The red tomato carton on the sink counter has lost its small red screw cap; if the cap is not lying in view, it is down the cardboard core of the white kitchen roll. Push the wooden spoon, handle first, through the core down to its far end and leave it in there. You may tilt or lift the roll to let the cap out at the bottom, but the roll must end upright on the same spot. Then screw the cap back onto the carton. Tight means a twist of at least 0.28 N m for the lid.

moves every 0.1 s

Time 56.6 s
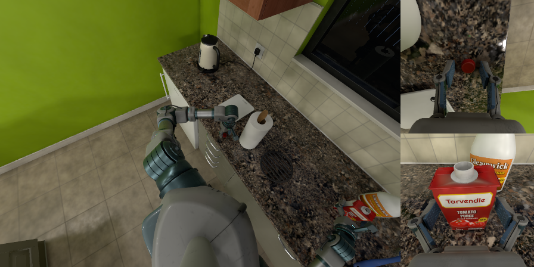C562 R676699254576529559561500421096e571694175 L537710360501600500406501467046e457660357

hold
L500499499
hold
hold
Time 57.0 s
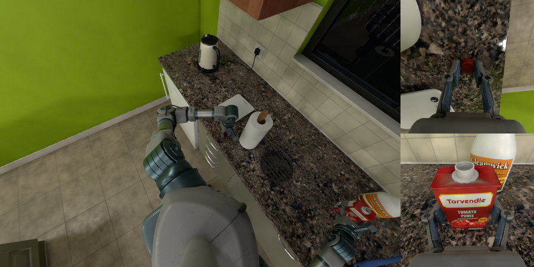C562 R676699254576529559561500421073e571694175 L537710360501600500406501467026e457660356

hold
L499496499501500500492
L499492499
L499486499500500500500
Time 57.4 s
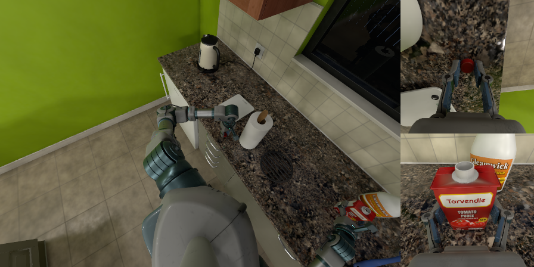C562 R676699254576529559561500421073e571694175 L537708360501600500406501467026e457659357

L500482499
L500482499
L500485499
L499490499
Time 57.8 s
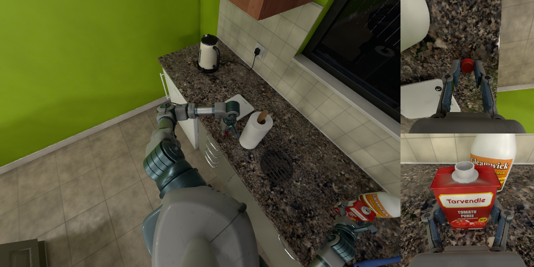C562 R676699254576529559561500421073e571694175 L537702360501600500406501466026e457657358

hold
hold
hold
hold
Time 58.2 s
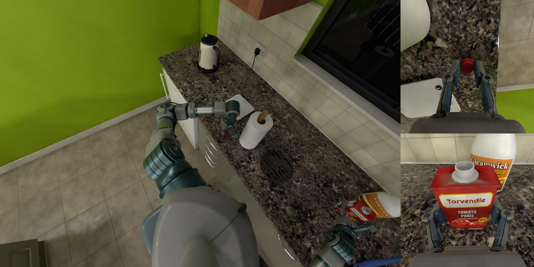C562 R676699254576529559561500421073e571694175 L537701360501600500406501466026e457657358

hold
hold
R500499499
hold
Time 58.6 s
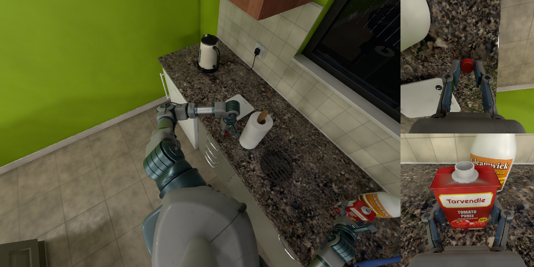C562 R676699254576529559561500421073e571694175 L537701360501600500406501466026e457657358

hold
R494492501500499500500e495503506 L500486499
R485486503500498500500e488505508 L500471499e504485509
R468487508500494500500e484504497 L499458499e505470516
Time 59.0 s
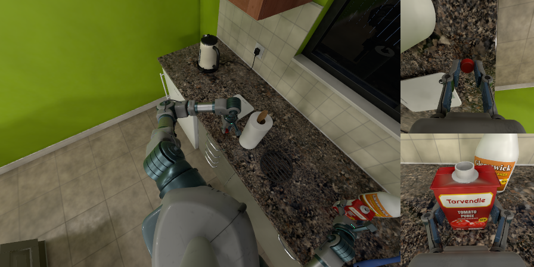C562 R672697255574530560563500422073e568695177 L537696360501600500406501467026e457654360

R452493511500490500500 L498449499500500501500e506462518
R446497512500488500500 L498445499e506459517
R445498513500487500500 L499444499e507460514
R446499514501486500500 L500445499e508462511
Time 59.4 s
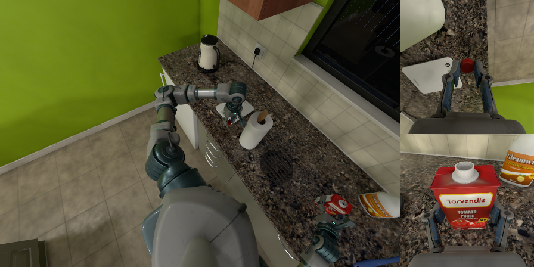C562 R648696261562531572576500435073e560695168 L537670360500600500406501466026e460637367

R445498514501486500500 L500445499500501501500e509463509
R445499514500487499500 L500445499e510463507
R447499513501487499500 L501446497500499500500e510462505
R455500510501489500500 L506451488500495500500e514463504
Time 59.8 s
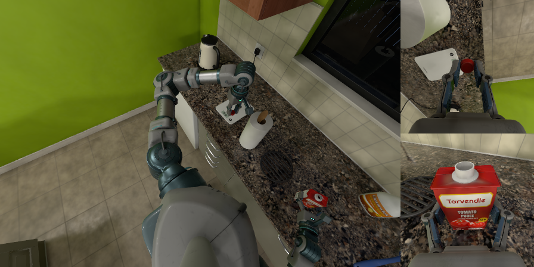C562 R625696267548530583587500450073e554693159 L538647359500600500406500465026e463620370

R466502507501492500500e499497493 L514461477500490500500e522465502
R479507505501495500500e495497495 L521482465500486500500e528472500
R489510502e492499501 L525501457500483500500e533486499
R495507499e494501502 L526512455500481500500e538497498
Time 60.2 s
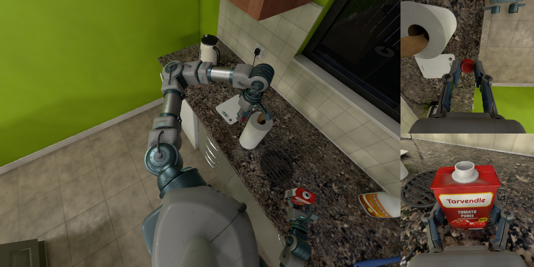C562 R617699269543528586589500455073e550692156 L548642344499600500416500445026e475608371

L526516455500481500500e540502496
L526517455500482499500
L526517455500482499500
L526517455500481499500
